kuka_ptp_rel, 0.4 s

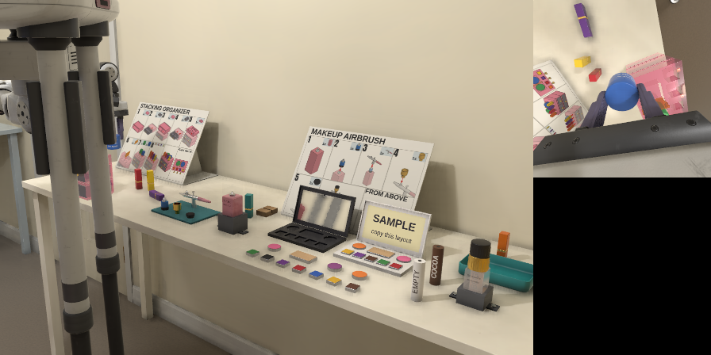R joints -46 90 81 109 87 98 -101, 709 -70 1005, 0 -1 -100, -61 79 -1, 49. Torso joints 685. Base. Camera -1147 -452 1364, 96 -8 -27, -8 -100 1

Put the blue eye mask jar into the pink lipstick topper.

PTP_REL {A1 -7.91, A2 2.56, A3 0.94, A4 -0.61, A5 -2.10, A6 -1.61, A7 0.57}
GRIP(38.9)
SET_torso({t1 1.7})
